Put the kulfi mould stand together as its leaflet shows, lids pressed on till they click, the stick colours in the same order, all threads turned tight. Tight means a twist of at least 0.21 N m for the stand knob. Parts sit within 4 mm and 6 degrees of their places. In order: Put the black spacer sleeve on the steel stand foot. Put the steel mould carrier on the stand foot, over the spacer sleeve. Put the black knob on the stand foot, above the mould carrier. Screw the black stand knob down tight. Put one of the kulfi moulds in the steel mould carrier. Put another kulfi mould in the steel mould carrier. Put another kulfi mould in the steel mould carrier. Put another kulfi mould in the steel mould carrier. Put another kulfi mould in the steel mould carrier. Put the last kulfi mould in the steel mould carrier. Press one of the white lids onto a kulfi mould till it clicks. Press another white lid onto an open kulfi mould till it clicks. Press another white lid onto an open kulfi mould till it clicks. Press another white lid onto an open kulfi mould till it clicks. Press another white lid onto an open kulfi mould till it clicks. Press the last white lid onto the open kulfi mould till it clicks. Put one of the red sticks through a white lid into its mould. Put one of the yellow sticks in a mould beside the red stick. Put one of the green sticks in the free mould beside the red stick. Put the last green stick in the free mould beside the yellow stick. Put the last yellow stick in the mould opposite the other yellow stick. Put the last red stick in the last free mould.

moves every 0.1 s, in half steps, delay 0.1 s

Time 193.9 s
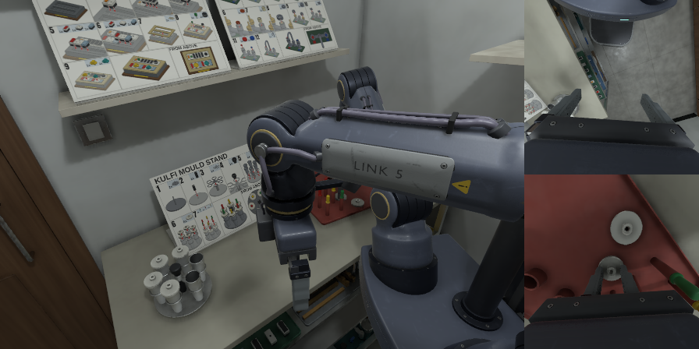C531 R569677492500600500471500404031e564552450 L504590325500600500510500401110e567528277

R501500498500504500500
R501498498500504500500
hold
hold
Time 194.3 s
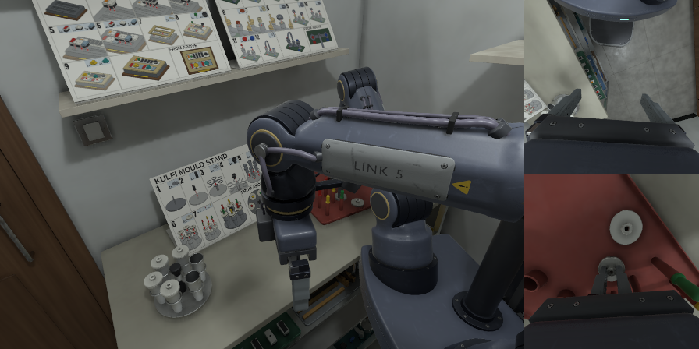C531 R569677492500600500469500405016e564552450 L504590325500600500510500401110e567528277

R502496500
R502480500
R502454500
R500418498
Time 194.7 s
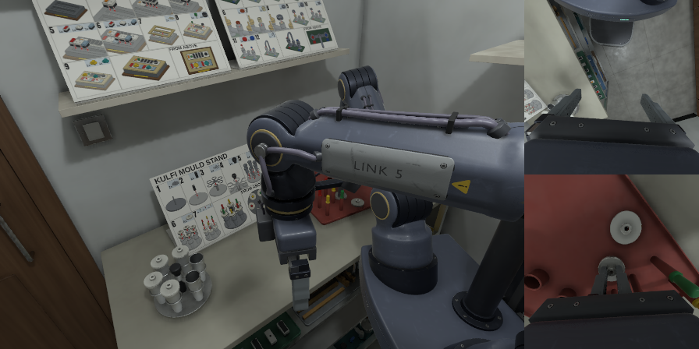C531 R569675492500600500469500405016e564551450 L504590325500600500510500401110e567528277

R497388497
R477378489
R450392479
R411436464498502500500
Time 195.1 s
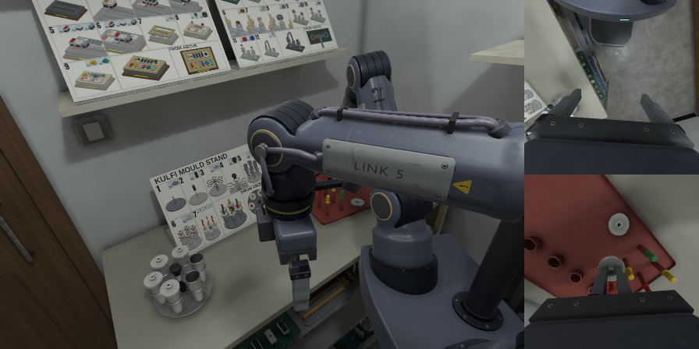C531 R566653491500600501469501405016e566540437 L504590325500600500510500401110e567528277

R384472454
R369494445498502500500
R371498445500502500500
R373496442500502500500
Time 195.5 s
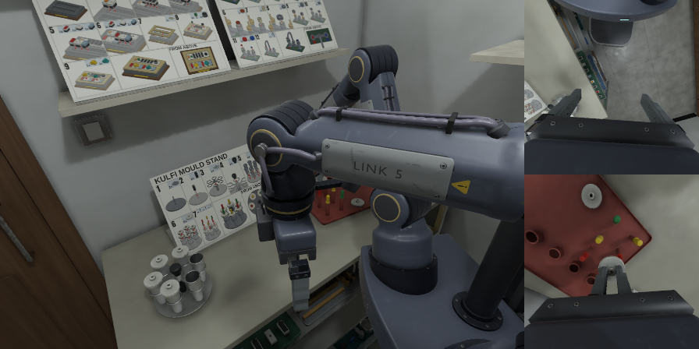C531 R543648482500600500467500405016e565535429 L504590325500600500510500401110e567528278

R374496438
R377496433500502502500
R378498429e466510504
R383496425500504500500
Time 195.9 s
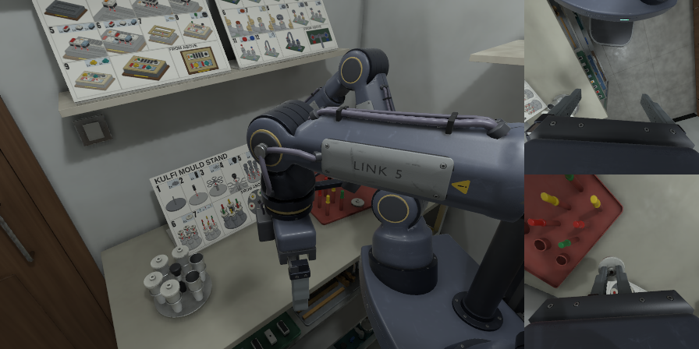C531 R517647469500600500466500406016e560536428 L504590325500600500510500401110e567528278

R386496421
R389496414
R391498409500502502500
R397498406
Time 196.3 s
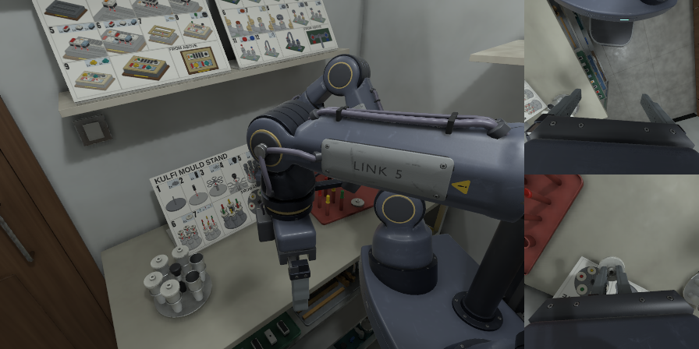C531 R493647453501600500465501406016e550539428 L504590325500600500510500401110e567528278

R402496400499502502500
R405496396498502500500
R410496392500502500500
R415496389500502500500
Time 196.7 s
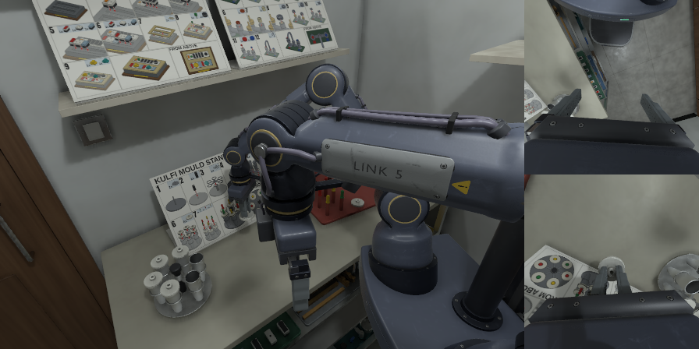C531 R472647432501600500463500407016e538543423 L504590325500600500510500401110e567528277

R419496388500502502500
R421496387500502502500
R423498385
R427498384500502500500
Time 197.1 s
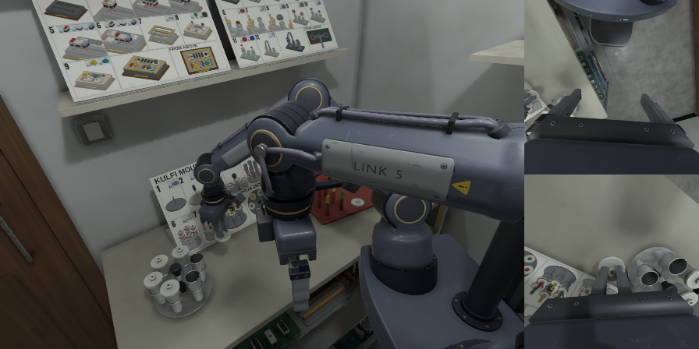C531 R455646409500600500462500408016e525548414 L504590325500600500510500401110e567528277

R432498389
R450496413
R468496444499502502500
R486496475
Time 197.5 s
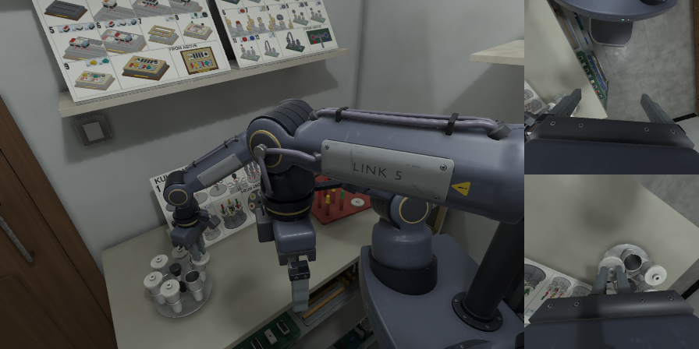C531 R443646389501600501461501408016e514555402 L504590325500600500510500401110e567528277

hold
hold
hold
R497502486
R491506471
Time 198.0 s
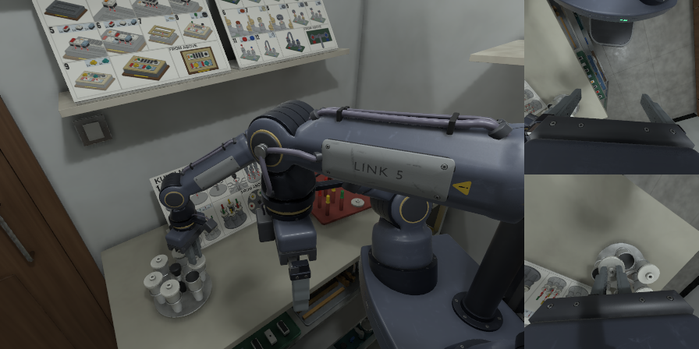C531 R441646387500600500460500408016e512556401 L504590325500600500510500401110e567528277

R489516462
R488524466
R493526479
R498522492
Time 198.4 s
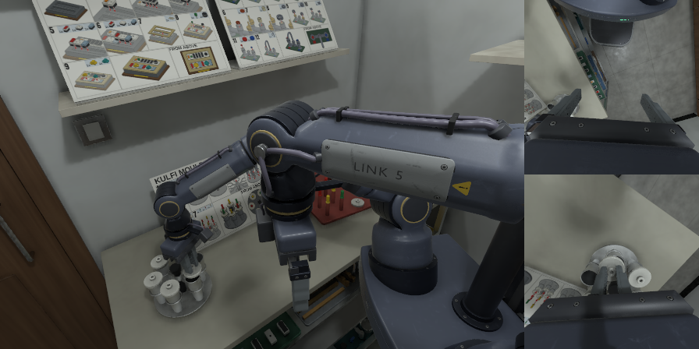C531 R439649381500600500460500408016e509559397 L504590325500600500510500401110e567528277

R502520500
R502520500
R502520500
R504524499
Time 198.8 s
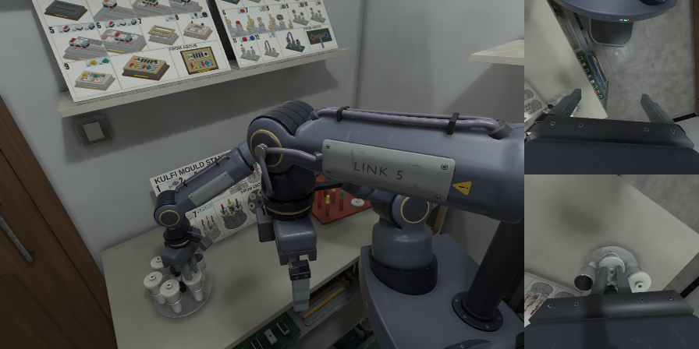C531 R438653380500600500460500408016e508561396 L504590325500600500510500401110e567528277

hold
R504522499500498498500
R504516499
R504510499
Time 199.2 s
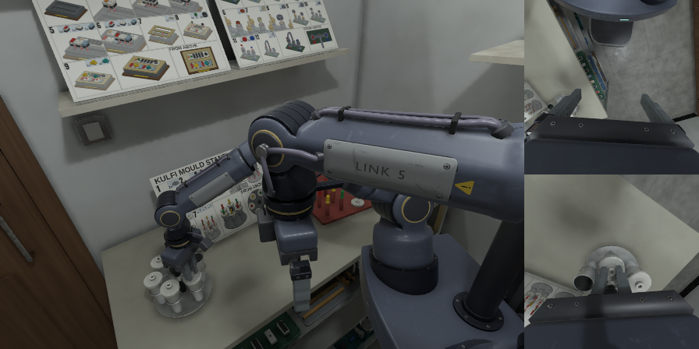C531 R438654380499600500460500408016e507562396 L504590325500600500510500401110e566528278

R504506499
R504500499
hold
hold
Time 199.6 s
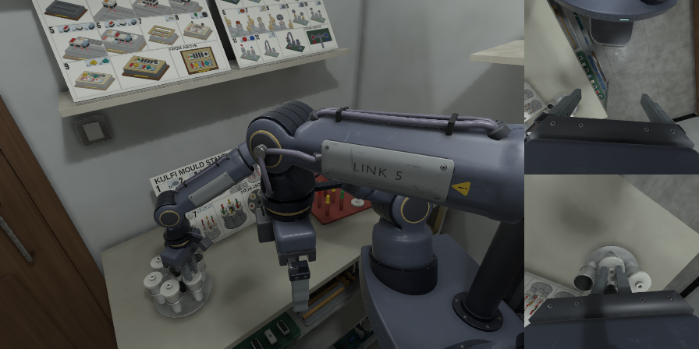C531 R438653380500600500461500408016e508562396 L504590325500600500510500401110e567528278

R504500499500500500512
R504498499
hold
hold
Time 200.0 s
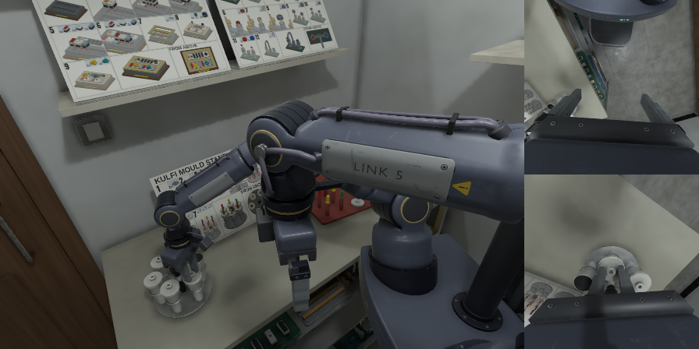C531 R438653380500600500461500408028e508561396 L504590325500600500510500401110e567528277

hold
R502494500
R504478501
R508460506
R529448534500500500503
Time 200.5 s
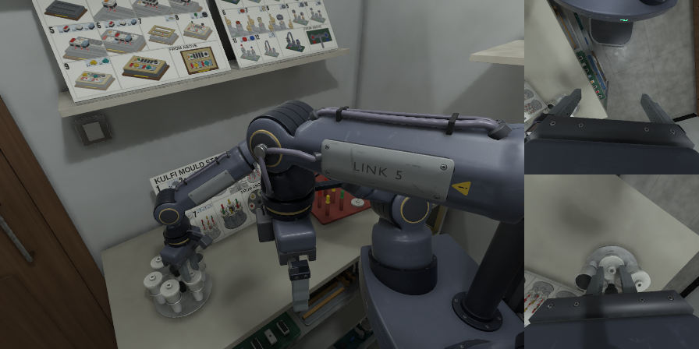C531 R438651380500600500461500408028e508561396 L504590325500600500510500401110e567528277

R555448567e549450550
R577466597e564444567
R587490604
R592502607
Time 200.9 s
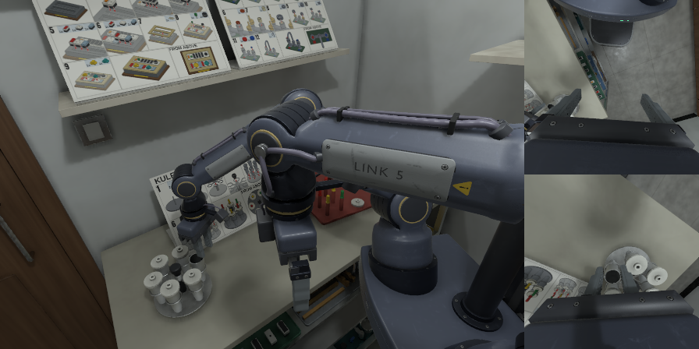C531 R450643395500600500461500408031e518551405 L504590325500600500510500401110e567528277

R597502610
R598502606
R600502605
R600502597
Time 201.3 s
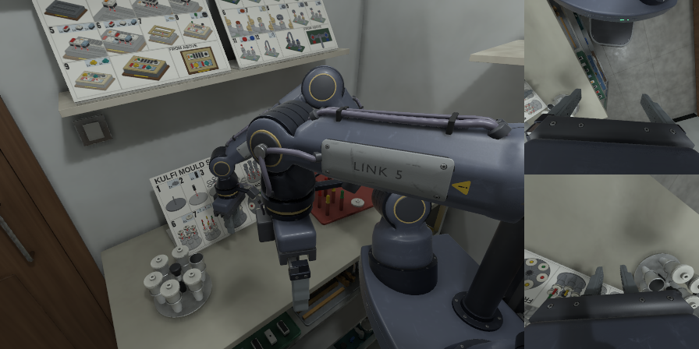C531 R469644417500600500461500408031e533542417 L504590325500600500510500401110e567528277

R606502598
R609502593
R612502588
R617502585
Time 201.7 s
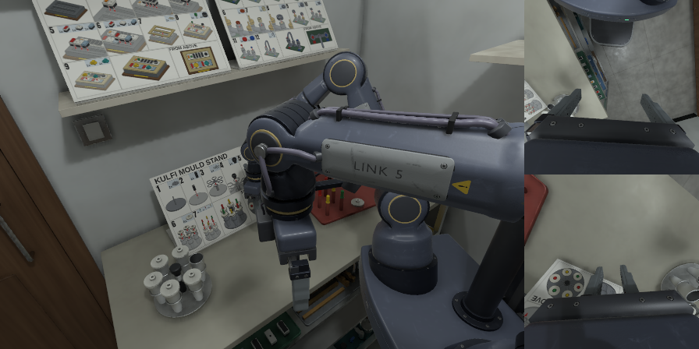C531 R490645437500600500461500408031e548537423 L504590325500600500510500401110e567528277

R618500580
R621500576
R628502570
R629502563
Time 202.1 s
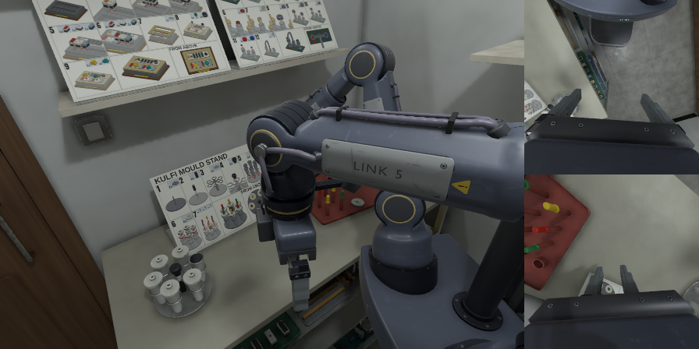C531 R514645453500600500461500408031e562533423 L504590325500600500510500401110e567528278

R632504561
R633506556
R632510550
R635514549
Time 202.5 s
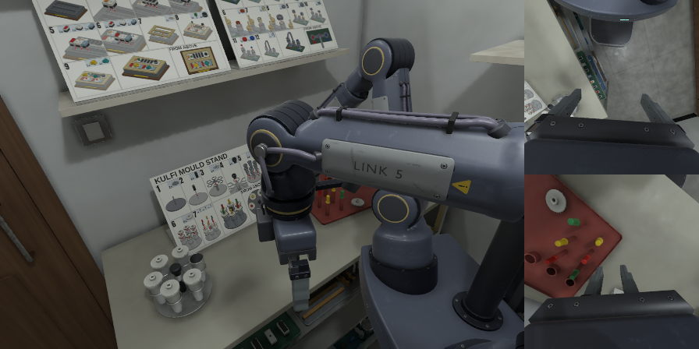C531 R541647466500600500461500408031e570531421 L504590325500600500510500401110e566528278

R636522545
R632534542
R629546539
R615568534
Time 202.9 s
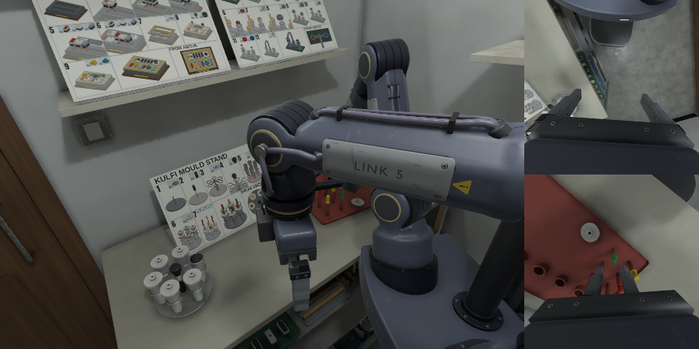C531 R568652475500600500460499408031e569532424 L504590325500600500510500401110e567528278

R593580527
R557576515
R526556506
R506528499
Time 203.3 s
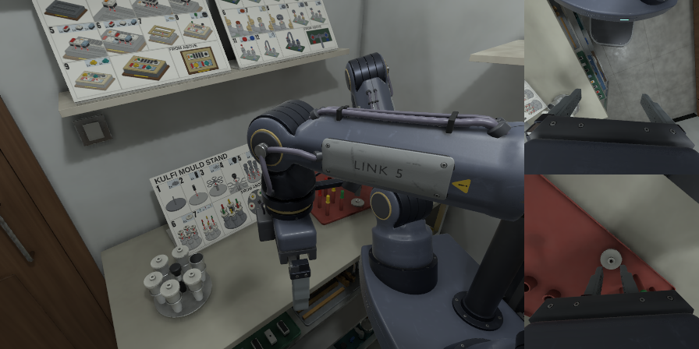C531 R584667480500600499460499408031e566542440 L504590325500600500510500401110e567528278

R501510498
hold
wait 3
R500498498
hold
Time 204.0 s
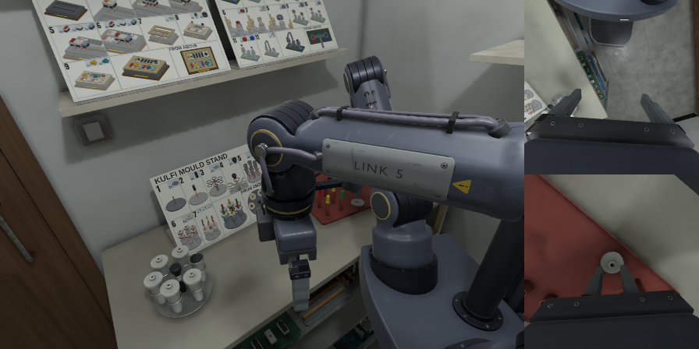C531 R584670480500600500461500408031e566545443 L504590325500600500510500401110e567528277

R500498498
hold
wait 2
R501514498
R501528498
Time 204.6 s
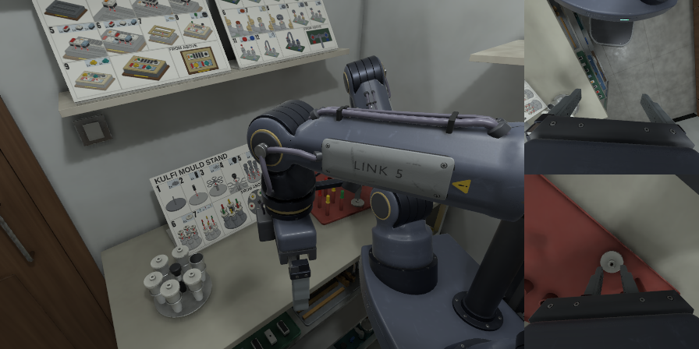C531 R584670480500600500461500408031e565545443 L504590325500600500510500401110e567528278

R503534497500498500500
R501528498500496500500
R501518498500496500500
R501508498500498500469
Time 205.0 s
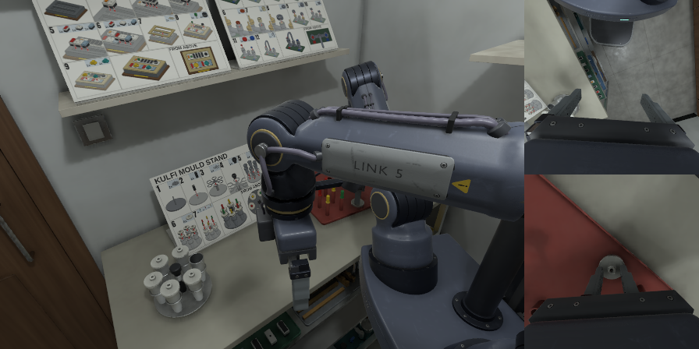C531 R584676480500600500462500407031e565548447 L504590325500600500510500401110e567528278

R502502500502502500500
R502500500502504500500
R500498498500504502500
hold
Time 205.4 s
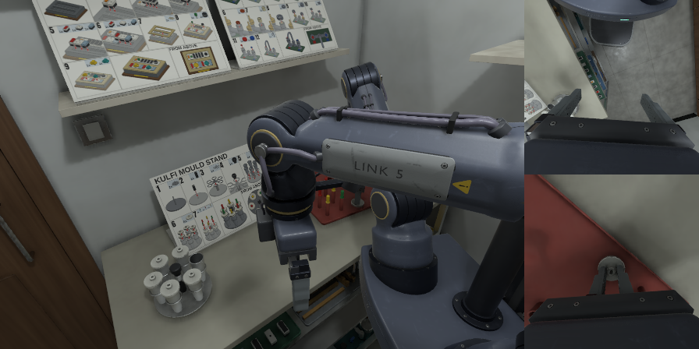C531 R584677480500600500461500408015e565549448 L504590325500600500510500401110e567528277

hold
R502496500
R501478498
R498454499
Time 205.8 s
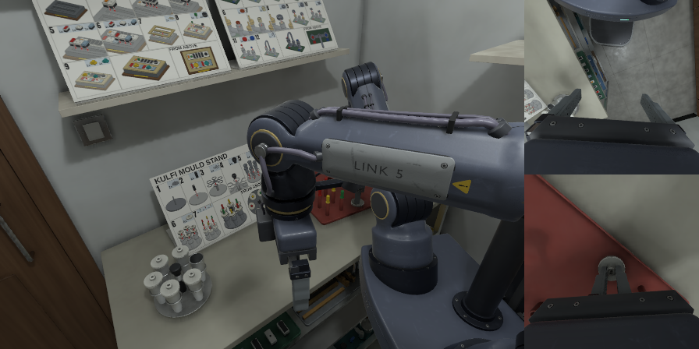C531 R584677480500600500461500408015e566549448 L504590325500600500510500401110e567528277

R486416495
R469390493
R439384488
R409402483
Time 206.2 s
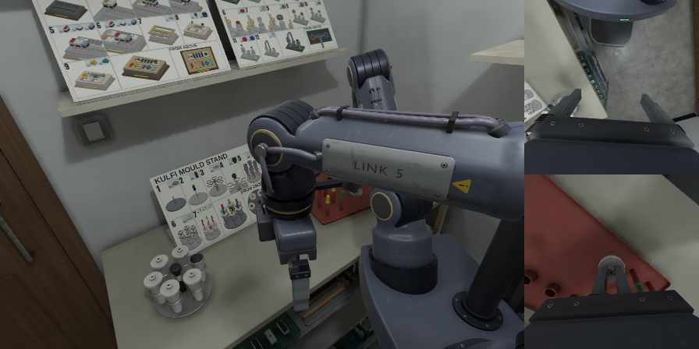C531 R579659479500600500461500408015e566540436 L504590325500600500510500401110e567528277

R384436479
R366464475
R357484471
R361494468500500500500
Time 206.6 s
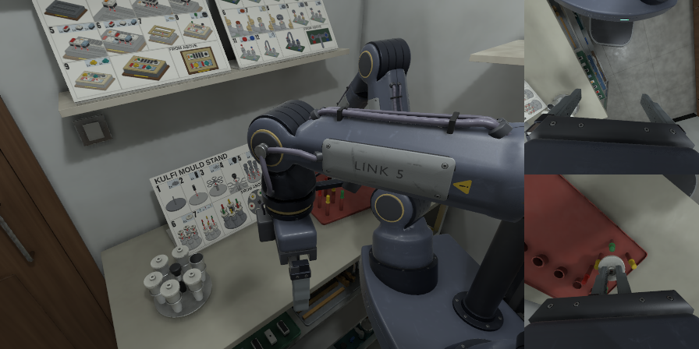C531 R555648475500600500461500408015e569532423 L504590325500600500510500401110e567528278

R361498462
R360498456
R363496451
R365496444
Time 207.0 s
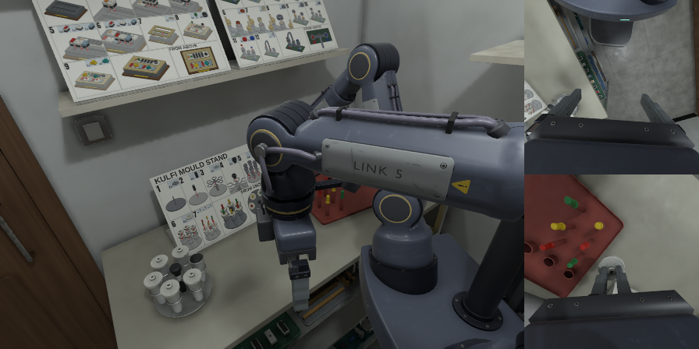C531 R526647467501600500461500408015e564533424 L504590325500600500510500401110e567528278

R370496439
R372498432
R378498429
R380496422
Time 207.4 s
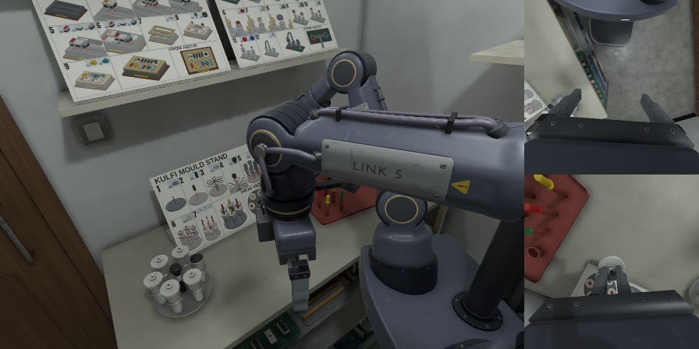C531 R499647455501600500461500408015e552536425 L504590325500600500510500401110e567528278

R385496417e436524489
R385496408
R391498407
R394498404
